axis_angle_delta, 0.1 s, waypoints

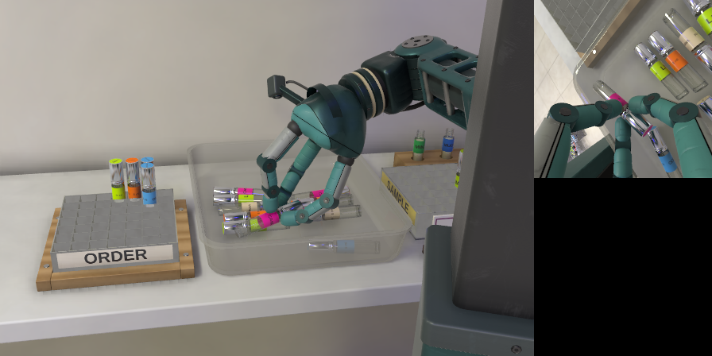R 205 281 65, -33 45 -83, 51 -65 -55, 12, tips 0 -10 149, 14 8 151, -15 9 151. Base. Camera -459 135 427, 88 21 -43, 24 -97 1

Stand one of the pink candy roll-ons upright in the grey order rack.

position: 0.0 0.3 1.2; rotation: -0.13 -0.84 0.52 4.7; gripper: 0.1; thumb: 0.0 0.1 -0.1; index: -1.0 -0.5 -0.5; middle: 1.0 -0.5 -0.5
